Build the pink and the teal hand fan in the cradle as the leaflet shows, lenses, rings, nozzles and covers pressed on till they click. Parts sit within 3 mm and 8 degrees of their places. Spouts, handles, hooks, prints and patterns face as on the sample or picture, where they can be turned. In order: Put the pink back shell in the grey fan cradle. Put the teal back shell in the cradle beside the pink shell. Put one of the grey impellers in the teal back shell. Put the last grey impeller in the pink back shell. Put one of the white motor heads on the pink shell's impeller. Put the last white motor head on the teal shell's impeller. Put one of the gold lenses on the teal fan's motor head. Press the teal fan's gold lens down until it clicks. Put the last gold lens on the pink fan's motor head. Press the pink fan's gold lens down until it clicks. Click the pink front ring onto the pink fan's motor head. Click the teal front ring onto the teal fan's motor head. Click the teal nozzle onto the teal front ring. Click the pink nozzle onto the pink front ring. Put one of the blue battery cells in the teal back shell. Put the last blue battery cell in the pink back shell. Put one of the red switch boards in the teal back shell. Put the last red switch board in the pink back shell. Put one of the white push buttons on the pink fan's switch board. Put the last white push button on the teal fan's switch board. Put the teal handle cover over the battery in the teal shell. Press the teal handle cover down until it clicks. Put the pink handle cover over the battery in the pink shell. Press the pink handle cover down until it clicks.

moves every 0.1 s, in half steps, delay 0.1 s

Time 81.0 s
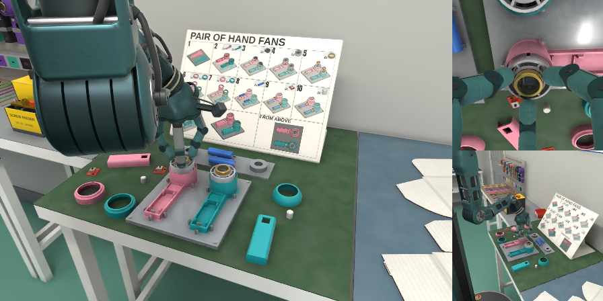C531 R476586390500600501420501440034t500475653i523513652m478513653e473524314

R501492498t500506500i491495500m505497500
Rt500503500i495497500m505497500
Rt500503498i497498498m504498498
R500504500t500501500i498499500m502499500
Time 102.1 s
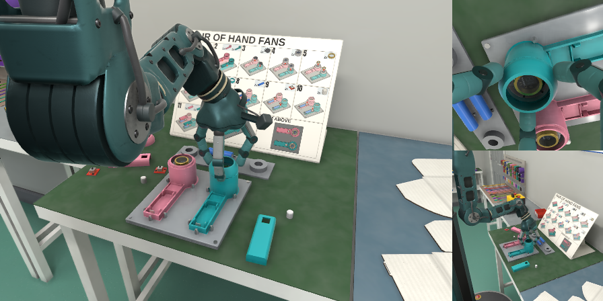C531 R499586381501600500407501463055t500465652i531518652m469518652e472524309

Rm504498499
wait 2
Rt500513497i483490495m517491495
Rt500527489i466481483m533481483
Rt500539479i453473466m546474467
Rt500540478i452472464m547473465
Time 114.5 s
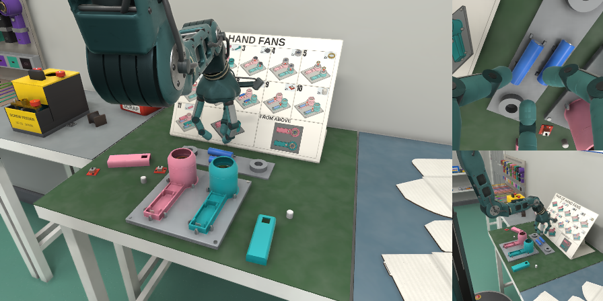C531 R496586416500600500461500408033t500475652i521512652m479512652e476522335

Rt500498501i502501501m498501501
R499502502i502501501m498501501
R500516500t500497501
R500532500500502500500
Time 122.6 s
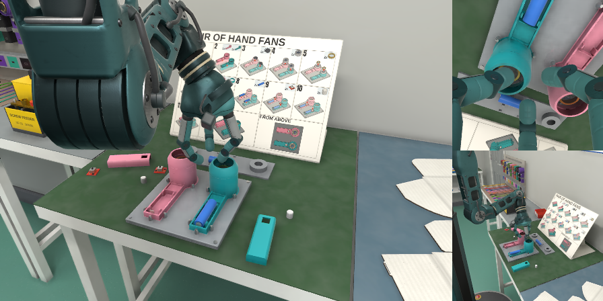C531 R493576381502600508411498545033t500476652i521512653m478513653e473524319

R521538597496540505500
R508540570490548504500
R500532541488542502500
R497522518491528501500
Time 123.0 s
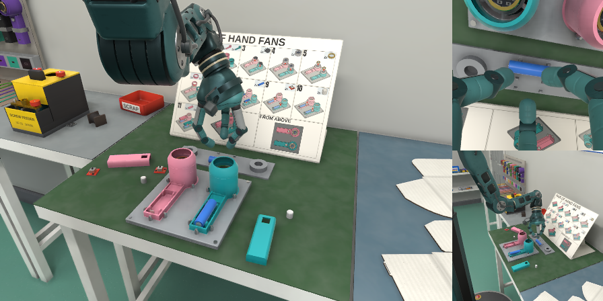C531 R498584404500600504428497569032t500476652i521512653m479512653e477518348

R498512506496514500500
R498504499
hold
hold
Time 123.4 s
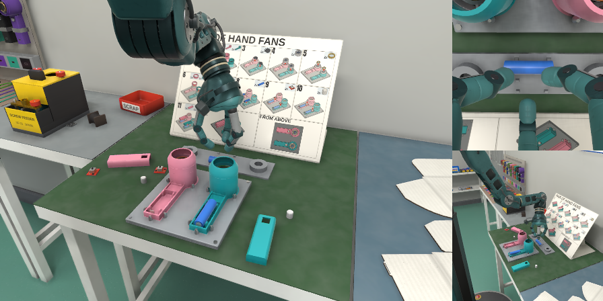C531 R497587406500600500438500578032t500476652i521512653m479512653e478514356

R500518500499500502500
R498538499
R498542499
R498540499
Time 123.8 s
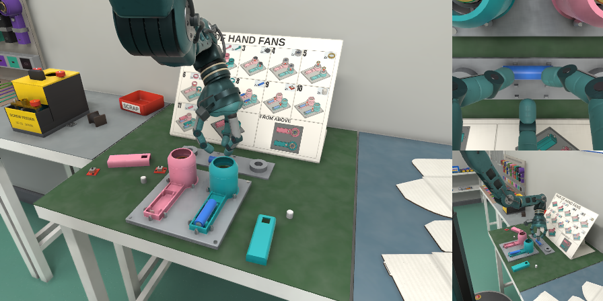C531 R497591406500600500438500578032t500476652i521512653m479512653e478513357

R500534500
R500526500
R500514500
hold
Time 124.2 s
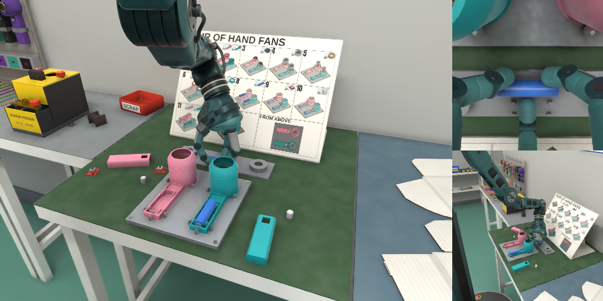C531 R497598406500600500438500578032t500476652i521512653m479512653e478511361

hold
hold
R501502498t500502500i497498500m503498500
Rt500505500i495497500m505497500
R500502500m505497499
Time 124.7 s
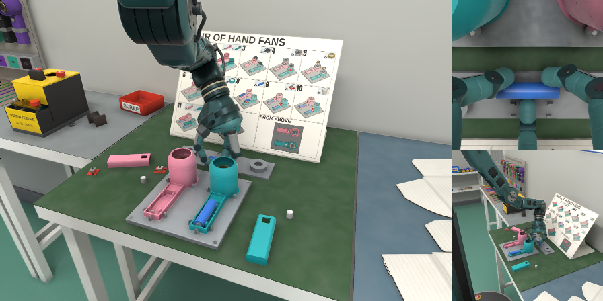C531 R497599406500600500438500578032t500476652i521512653m479512653e478511361

Rt500505500i495497499m501499499
Rt500502499i496498498m505497498
Rt500506497i490494495m512493495
R500498500t500510495i486492492m519489491
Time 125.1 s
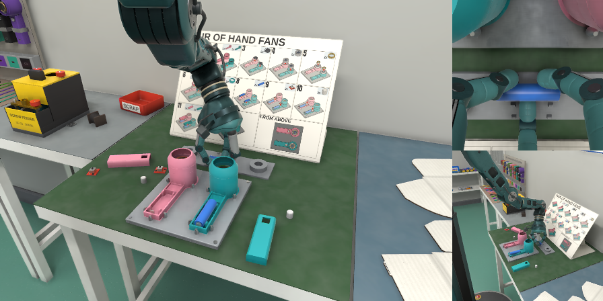C531 R497599406500600500438500578025t500480653i517510653m481511653e478511362

R500486500t500511494i484491491m519489490
R501472498500496500500i486492492
R497456486500482500500t500508496
R494440474500468500500
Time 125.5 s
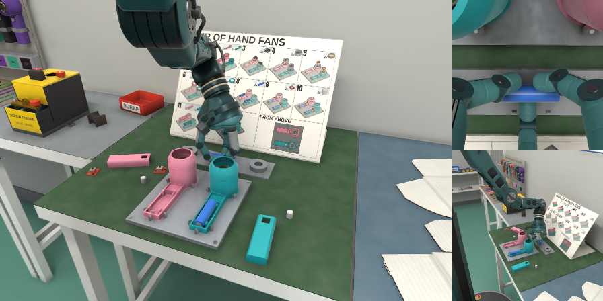C531 R497596406500600500437500577018t500484650i513508651m481511653e478512359

R489430459500452500500
R485430446502442501500
R477442434500436500500
R468458426500430500500
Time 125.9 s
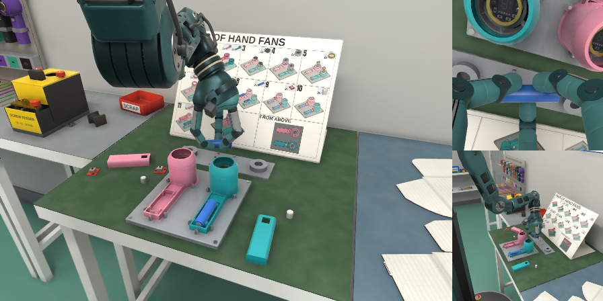C531 R494582398499600501415499552018t500485650i513507650m481511653e475521340

R457480420501426498500
R452500417499426497500
R445518423499426497500
R440532434498426499500
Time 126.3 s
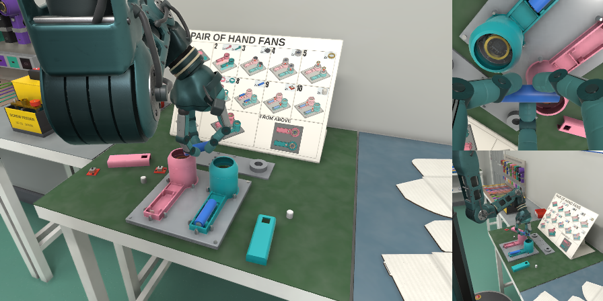C531 R486577381500600500400500501018t500485650i513507650m481511653e473524315

R442542452497430501500
R445548466499434502500
R456546480501450503500
R471536490501470503500
